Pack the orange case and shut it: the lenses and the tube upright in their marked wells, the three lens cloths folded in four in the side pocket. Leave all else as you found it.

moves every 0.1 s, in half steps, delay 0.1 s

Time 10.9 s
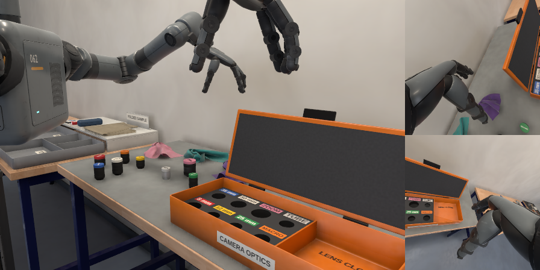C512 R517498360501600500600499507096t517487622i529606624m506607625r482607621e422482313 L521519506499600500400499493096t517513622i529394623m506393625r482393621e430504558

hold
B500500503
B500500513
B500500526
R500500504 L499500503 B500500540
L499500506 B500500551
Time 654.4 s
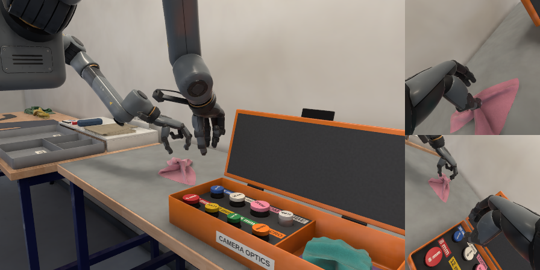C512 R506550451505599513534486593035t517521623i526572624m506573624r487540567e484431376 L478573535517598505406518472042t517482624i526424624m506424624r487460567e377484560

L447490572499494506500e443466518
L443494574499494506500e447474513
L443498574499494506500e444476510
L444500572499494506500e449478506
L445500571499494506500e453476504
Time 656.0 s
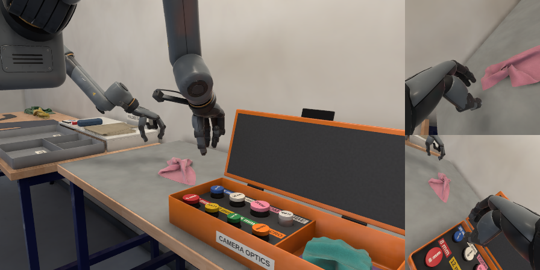C512 R506550451503599514533486593035t517521623i526572624m506573624r487540567e484432375 L452572567510599504408511463042t517482624i526424624m506424624r487460567e354473563

R493500504505496508500
R489500505506496510500
R487500506506494513500e498522475
R484502505505492516500e499524472
R482506505504490517500e499532469
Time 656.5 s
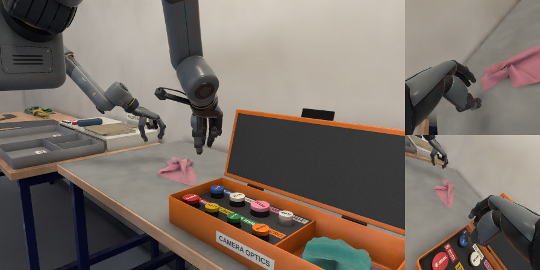C512 R502550452492598518530485594035t517521623i526572624m506573624r487540567e484437369 L452571567510599504408511463042t517482624i526424624m506424624r487460567e354473563

R479508504502490518500e500538467
R473512503500490519500e499542469
R472514504497488518500e500550467
R472518504494488516500e501556471
R471522507488490515500e503560475
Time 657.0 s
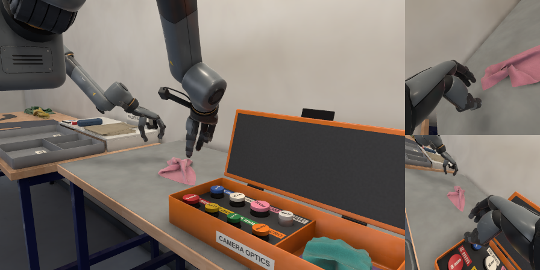C512 R495554453474595515522491597035t517521623i526572624m506573624r487540567e484450361 L452572567510599504408511463042t517482624i526424624m506424624r487460567e354473563

R472526508484492512500e504566481
R477526512484494508500
R479528516483496504500
R482526521483500499500
R487524528482502495500e509568506 Le500498500
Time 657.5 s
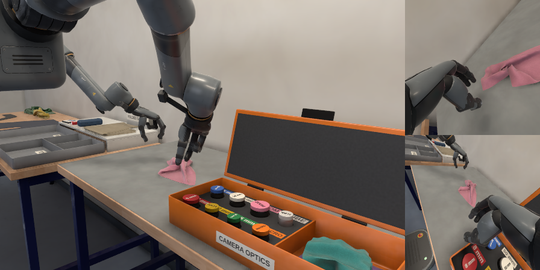C512 R489561456468595499518508598035t517521623i526572624m506573624r487540567e485468357 L452572567510599504408511463042t517482624i526424624m506424624r487460567e354473563

R491520534485506491500e510564512
R494514542486510485500e511566521
R495510548489512483500e510566522
R499502553494514480500e508564528
R500494555499516479500e507560529 L498500501
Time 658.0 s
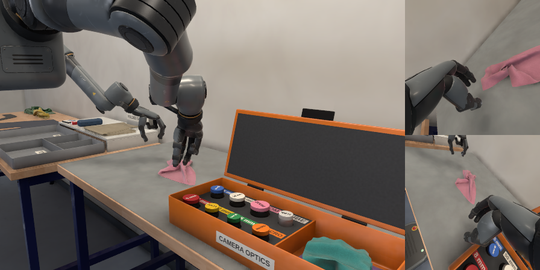C512 R488565467479597490529516594035t517521623i526572624m506573624r487540567e488486363 L452572567510599504408511463042t517482624i526424624m506424624r487460567e354473563

R499486558503518479500e509550532
R496480557508518478500e507546533
R497476554510516479500e506540532
R495474551513516482500e506534532
R496472545512516485500e505528530
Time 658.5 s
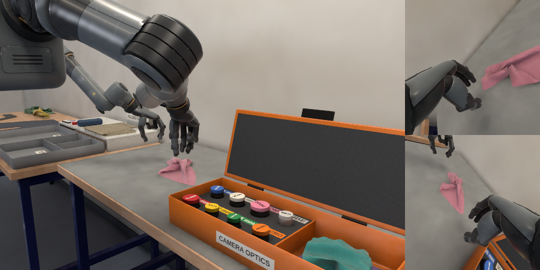C512 R488559482496600499546503589035t517521623i526572624m506573624r487540567e490498372 L452572567510599504408511463042t517482624i526424624m506424624r487460567e354473564

R494472539513514487500e503524527
R494476532512510490500e502520522
R495482525510508494500e503516515
R496486517507504496500e500510512
R498492508503502498500e500504504
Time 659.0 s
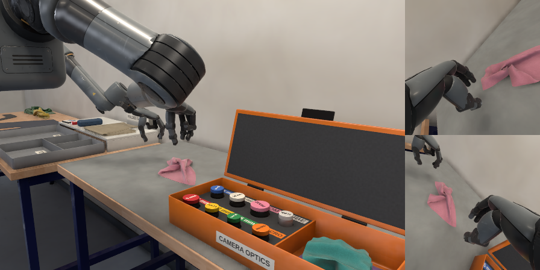C512 R487553490505600508554491584035t517521623i526572624m506573624r487540567e491503377 L452571567510599504408511463042t517482624i526424624m506424624r487460567e354473564

Re501500502
hold
hold
R501504502500498500500t500503500i500497500m500497500 L502500496498504501500t500496500i500503500m500503500
R500508504500494500500t500502500i500499500m500499500r500500499 L504502495499508503500t500495500i500504500m500505500
R500512507500490500500t501507499i500497499m500497499r500500498 L506504491501514502500i500504500
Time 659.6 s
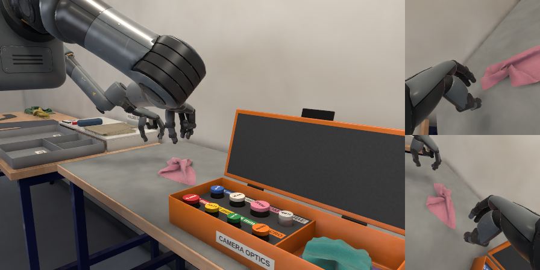C512 R487554491505599509553490584033t517522623i526571624m506571624r487540567e491503378 L453572567510599503407510465039t517481624i526425624m506425624r487460567e354472564

R502516511499486498500t500502500i500498500m500498500r500500499 L509506487500520500500t500496500i500504500m500504500
R501520513497482499500t500504500i500498500m500498500 L511508484501526502500t500499500i500500501m500501500
R501524516498480501500t500499501i500500501m500500501r500500501 L511510481501530502500t500494499i500502500m500503500r500500499
R502526518498478501500t500503500i500499500m500499500 L513510480499532503500t500499500i500501500m500500501r500499500
R502526518498478501500t501509498i500495499m500495499r500501498 L514508481499532503500t500494499i500504499m500503499r500500499
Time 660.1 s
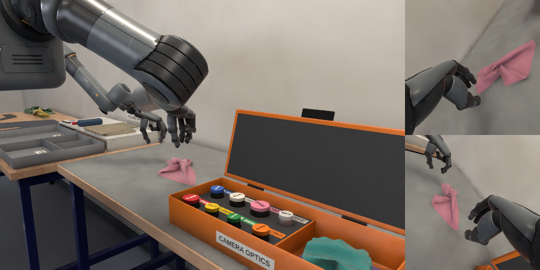C512 R487558494504600508542491591027t517526623i526569624m506569624r487540566e492502380 L455573563509600502402509483031t517476623i526429625m506430624r487460567e356474564

R504524517498478501500t500499500i500501500m500499500r500500501 L516508480499532503500t500501500i500501500m500501500r500500501
R504524517500478500500i500501501r500500501 L513510480500532500500
R504526517498478501500i500503501 L513510480500532500500
R502526518498480501500 L511510481499532503500
R502524518498480501500m500501500 L513508480499530503500
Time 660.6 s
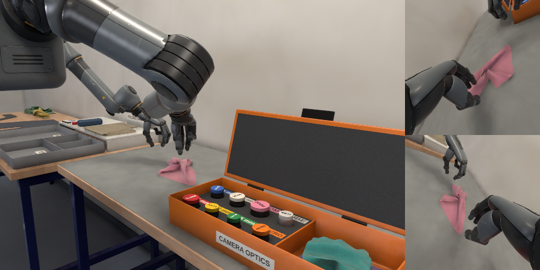C512 R488566499502600506520493598027t517525623i526569625m506568624r487540567e495501386 L459576557508600499402508516028t517475623i526431625m506431624r487460567e364476563

R503526515498478501500 L513510480499530503500
R504526517500478500500 L513508480501532502500
R504526517499478498500 L513508480501532502500
R506526517499478498500 L512512478501532502500
R509528518499480498500 L512514478501532502500
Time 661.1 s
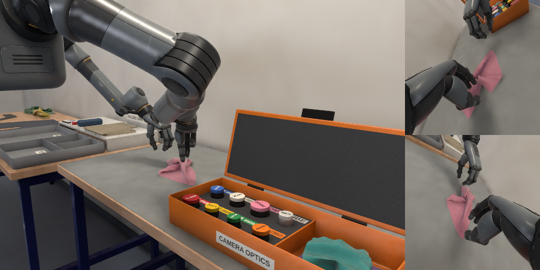C512 R489573504501600505500495600028t517525623i526569625m506569624r487540567e498500393 L462579552505600498410505544028t517475623i526431625m506431624r487460567e372478562

R509528518499480498500 L514518477501532502500
R511528517498478497500 L514518477501530502500
R511528517500478496500 L513520475501530502500
R510528515500480496500 L511518476501530502500
R509526513501482497500 L510516479501528502500
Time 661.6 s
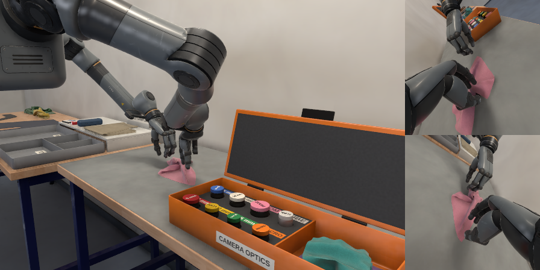C512 R492581509503600505480496598028t517525623i526569625m506569624r487540567e502497403 L466584546503600498427504568028t517475623i526431625m506431624r487460567e382483559

R509520511501486497500 L508512483501522502500
R508514509501490497500 L506510487501516502500
R504510507499492498500 L505506490501512502500
R502504503e505488516 L502502496500506500500
L499500498500502500500
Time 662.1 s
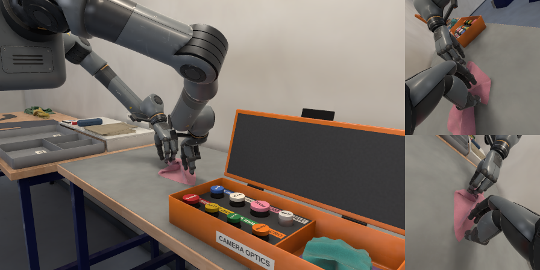C512 R493586511504600505469497595028t517525623i526569625m506569624r487540567e503494410 L468586542501600498440502580028t517475623i526431625m506431624r487460567e387485556

hold
L500500500
hold
hold
R500504500 L500502500
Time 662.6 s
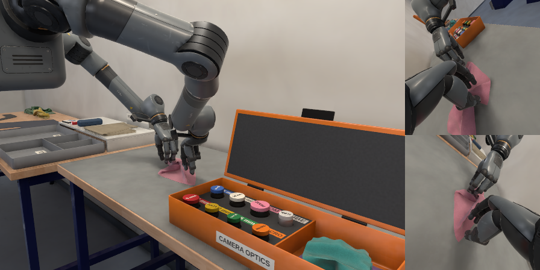C512 R493585511504600505469497595028t517525623i526569625m506569624r487540567e503494410 L468586542501600498440502580028t517475623i526431625m506431624r487460567e387485556

R499506498 L500506500
R499510498 L501510497
R501512497 L501514497
R501516497 L502516499
R499520498 L502518499
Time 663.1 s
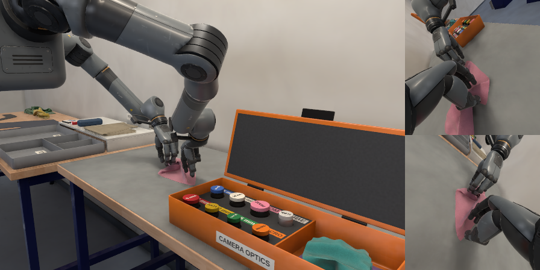C512 R494588511504600505469497595028t517525623i526569625m506569624r487540567e503495410 L468589542501600498440502580028t517475623i526431625m506431624r487460567e388487555

R499520498 L502520499
R501520497 L500522500
R500518500 L499518498
R500514500 L500514500
R500510500 L500510500
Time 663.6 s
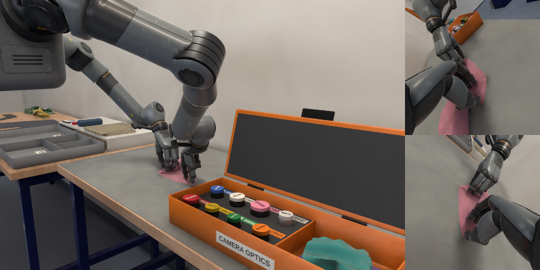C512 R494593511504600505469497595028t517525623i526569625m506569624r487540567e502498411 L468594542501600498440502580028t517475623i526431625m506431624r487460567e389492553

R500508500 L500508500
L499504498
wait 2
Lt500500501
Ri500500499 Lm500499500
R500502500
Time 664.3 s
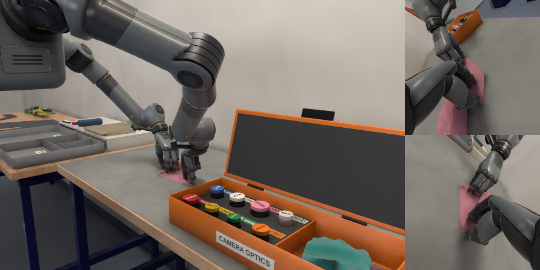C512 R494594511504600505469497595028t517525623i526569624m506569624r487540567e501498412 L468595542501600498440502580028t517475624i526431625m506431624r487460567e389492553

R500504500 Lt500501500
Rt500499501
Ri500501500
Rt500504499i500499500m500498499r500500499
Rt501509498i500497500m500496499r500500497
Ri500496500m500496499 Lt500498500i500502500m500503500
R499504503t501509498m500497499r500500497 L502502499t500495500i500505500m500505500
R497502507t501508499i500497500m500497500r500500497 L503502498
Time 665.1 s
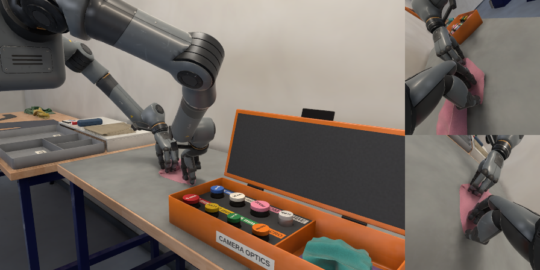C512 R494594510504600504469497595020t517530623i525566624m506565623r487540564e501498412 L468595541501600498440502580027t516475624i525432625m506432624r487460567e390492553

R497502509r500500497 L504504495t500494500i500505500m500505500
R499502510i500498499m500498500r500500497 L506504494t501494500i500505500m500505500
R498502508t500505499i500497500m500497500r500500497 L506504491t501493499i500505500m500505500
R498502508 L506504491t501492499i500505500m500505500
R500502507t500504499i500498500m500497500r500501497 L505504492t500492499i500505500m500505500
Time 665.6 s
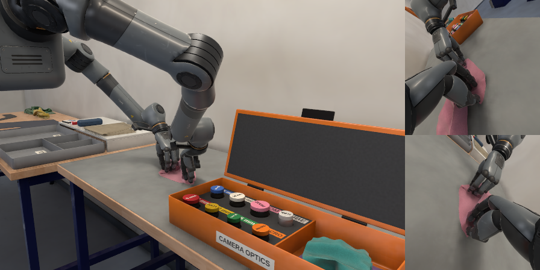C512 R493595512504600505469497595009t517536622i525562624m506562623r487540560e501499413 L469595540501600499440502580016t516472624i525439625m506440625r487460567e390492553

R500502507t500504499i500498499m500497499 L506504494i500505500m500505500
R500500507 L506504494t500493500i499505500m500505500
R499500506i500499500r500501499 L506504494t500493500i499505500m500505500
Rt500502500m500499500 L504504495t501492499i499506500m500505500
R501502502r500501499 Lt500489499i499506499m500505500
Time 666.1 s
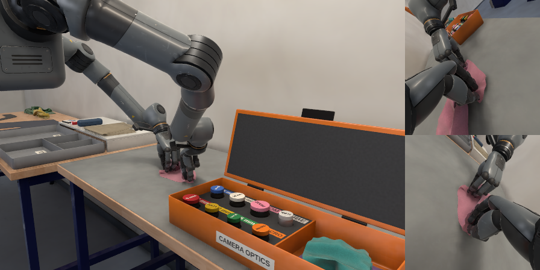C512 R492595514504600505469497595002t517540621i525559623m506558622r487542557e501500414 L470595539501600499440502580005t516468625i524447625m506447625r487460567e391492552

Ri500499500 Lt501489499m500505500
Rt500501500m500499500 Lt500490499i500503499
Rt500501500i500499500m500498500 Lt501489498i500501500m500502499
Rt501505498i500497499m500497499 Lt501485495i500505498m500505497r500500499
R500500500t501508497i500496499m500496499 Lt502479493i499509497m500508496r500500497
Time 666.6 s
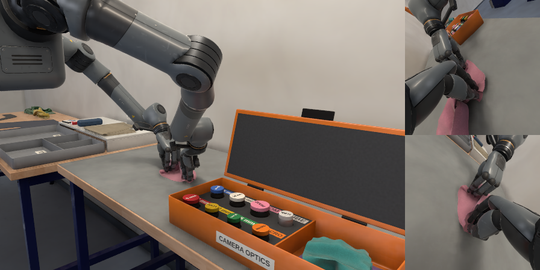C512 R492595514504600505469497595000t518542621i525558623m506557622r486543556e501500414 L470595539501600499440502580000t516464626i524449625m506450626r487460567e391492552

Ri500496499 L501504497t503474491i499511496m500511495
Rm500497499 Lt503474491m500510495r500500497
Ri500497499 Lr500500497
Rm500496499 Li499510496r500500497
Rt500505498 Lr500500497
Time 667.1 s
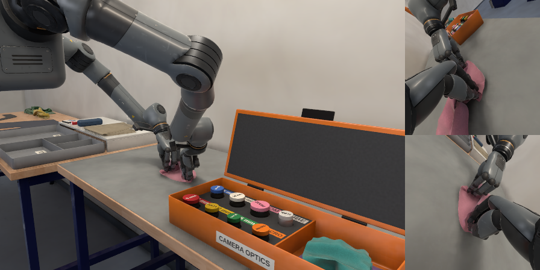C512 R492595514504600505469497595000t518545620i524555622m506555622r486543556e501500414 L470595539501600499440502580000t516464625i524451624m506452625r487460563e391492552

Lr500500497
Ri500497499
R502498499 L502502499r500499497
R502496499t501506498 L500500500
R502494499 L497496499
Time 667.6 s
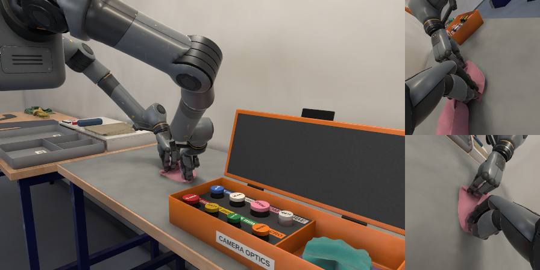C512 R492594514504600505469497595000t518545620i524556623m506554623r486543556e501499414 L470595539501600498440502580000t516464625i524451624m506452625r487459558e391492553

R499490498 L494490502r500499499
R499486498i500496499 L491486504
R498484497 L489482505r500499499
R500482496m500496498 L491482504
R500484496t501507498 L491484504
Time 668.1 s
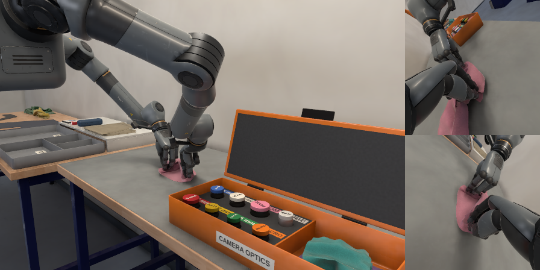C512 R492591513504600505469497595000t518545620i524556623m506555623r486543556e502498412 L468592540501600498440502580000t516464625i524451624m506452625r486458557e388489555

R499486498 L492488503
R502490499i500495499 L495490503
R500494500m500495498 L496492500
hold
Rt501507497i500494498
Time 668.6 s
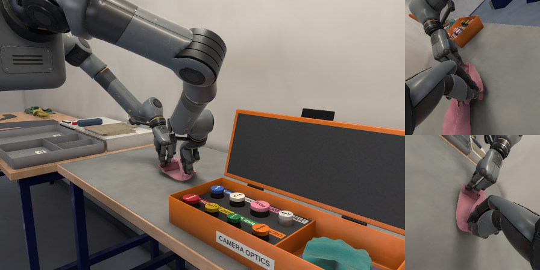C512 R492588513504600505469497595000t518546621i524556624m506555623r486543556e502496411 L466589540501600498440502580000t516464625i524451624m506452625r486458556e387486556

Rt501508497
Rm500495498
R500496500 L499498503
R498490501 L498494504500496500500
R497482502500502500500m500494498 L495488508500492500500
R493472504500504500500 L492480510499488498500
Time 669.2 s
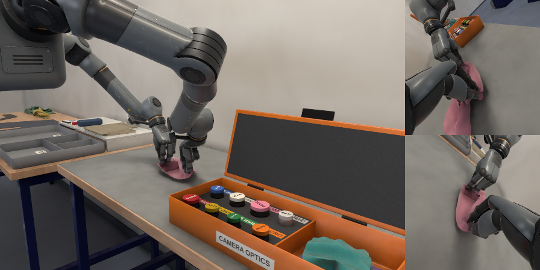C512 R492586513504600505470497595000t518545621i524555624m506554623r486543556e502496411 L466588541501600498437502578000t516464625i524451624m506452625r486458556e385485557

R492464505499506503500 L491474513499486498500
R493456507499506503500t501509496i499494498 L489468516499482498500
R492450510499508503500m500495497 L489462519500478500500
R495448510501508502500 L490460521498478501500
R500448512501508502500 L492458522497478499500
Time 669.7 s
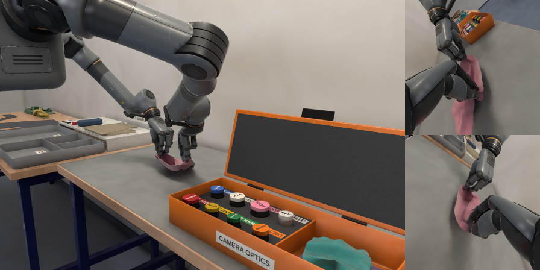C512 R490576515502600504475496597000t518545621i524555624m506553624r486543556e503494409 L463580545502600498426503567000t516464625i524451624m506452625r486458556e379480560

R506448513499508503500 L495454518499478498500
R509448513499508503500 L499450517499478498500
R509452511501508502500 L503450515500480500500
R508452512501508502500e507474503 L505450516500480500500
R510454512499506503500e507474503 L505448516499480498500
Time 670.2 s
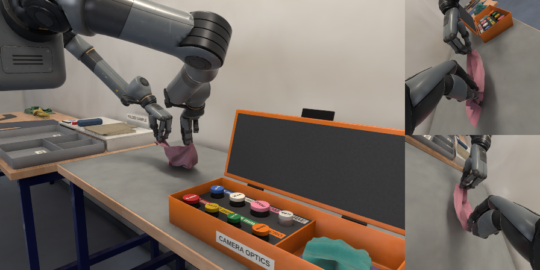C512 R492561519501600505484495599000t518545621i524555624m506554623r486543556e505487408 L463566550504600498413504550000t516464625i524451624m506452625r486458556e371467563

R511454514501506502500e506478506 L505450516499480498500
R511454514501506502500 L507450515500480500500
R513454513501506502500 L509448513500482500500
R515456512501506502500 L511450514499484498500
R516458514500506500500 L512452516499484498500
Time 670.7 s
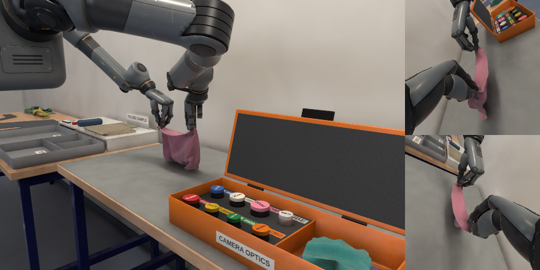C512 R495549522499600506489494599000t518545621i524555624m506554623r486543556e506482409 L465552555505600498406506534000t516464625i524451624m506452625r486458556e368457563

R516460514500506500500 L514452515500486500500
R516462514502506499500 L517450515500488500500
R519460514502506499500 L518452517499488498500
R516462514 L517456515499490498500
R514466510500504500500 L515460512500490500500
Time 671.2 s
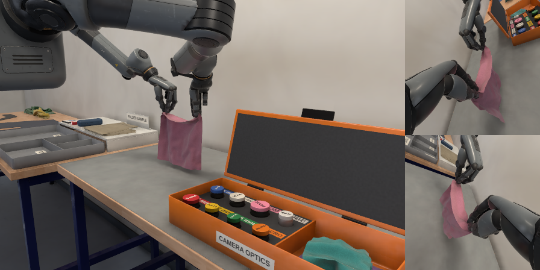C512 R500538526500600507494493600000t518545621i524555624m506554623r486543556e507478410 L470540559507600498403507522000t516464625i524451624m506452625r486458556e369447561

R510476508500504500500 L511468510500492500500
R507480507 L509476506500494500500
R505486504501502502500 L506484506500496500500
hold
hold
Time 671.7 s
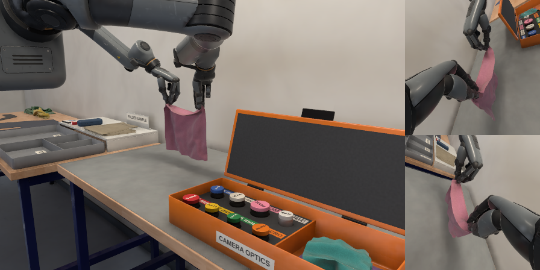C512 R502534527499600507496493600000t518545621i524555624m506554623r486543556e507476411 L472534561507600499402507517000t516464625i524451624m506452625r486458556e370443560

hold
hold
hold
R500500500
hold
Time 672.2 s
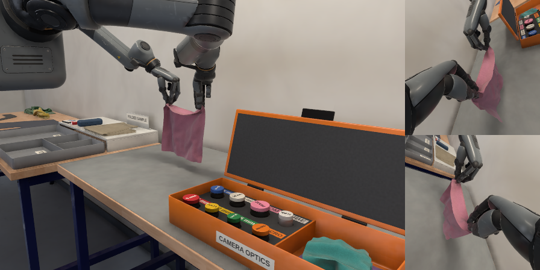C512 R502534527499600507496493600000t518545621i524555624m506554623r486543556e507476411 L472534561507600499402507517000t516464625i524451624m506452625r486458556e370443560

hold
hold
hold
hold
hold
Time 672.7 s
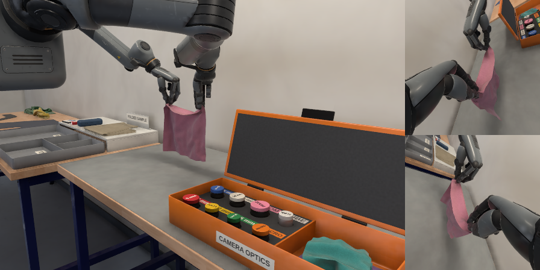C512 R502534527499600507496493600000t518545621i524555624m506554623r486543556e507476411 L472534561507600499402507517000t516464625i524451624m506452625r486458556e370443560

hold
hold
hold
hold
hold
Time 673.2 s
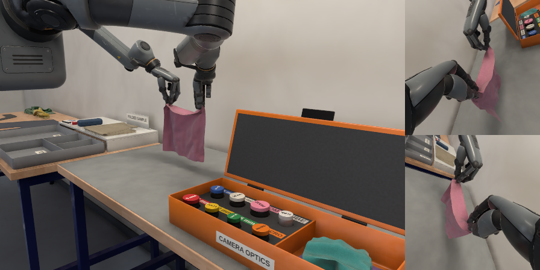C512 R502534527499600507496493600000t518545621i524555624m506554623r486543556e507476411 L472534561507600499402507517000t516464625i524451624m506452625r486458556e370443560

hold
hold
hold
hold
hold
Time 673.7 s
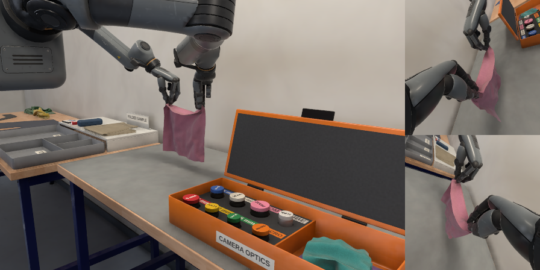C512 R502534527499600507496493600000t518545621i524555624m506554623r486543556e507476411 L472534561507600499402507517000t516464625i524451624m506452625r486458556e370443560

hold
hold
hold
hold
R492500495 L492500495
R484500489 L484500489
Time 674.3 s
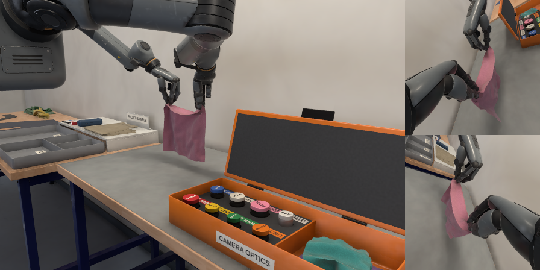C512 R502534527499600507496493600000t518545621i524555624m506554623r486543556e507476411 L472534561507600499402507517000t516464625i524451624m506452625r486458556e370443560

R475500483499498498500 L473500484
R466500477 L466500477
R457500470 L457500470
R451502468500498500500 L451502468501500502500
R450502466e498496475 L448502467
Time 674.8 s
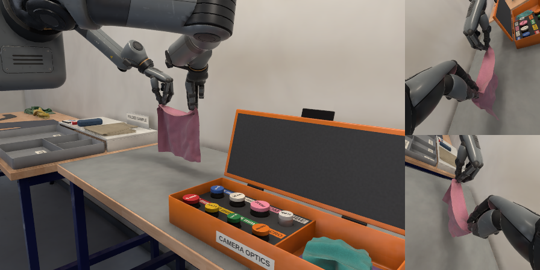C512 R494534522500600506496494600000t518545621i524555624m506554623r486543556e507476407 L465534556507600499402507517000t516464625i524451624m506452625r486458556e364441559

R448502464498498501500 L448502467
R448502464498498501500 L447502465
R447502465498498501500 L448504464
R448506464498498501500 L450506466499502503500
R451510465498496501500 L451510465
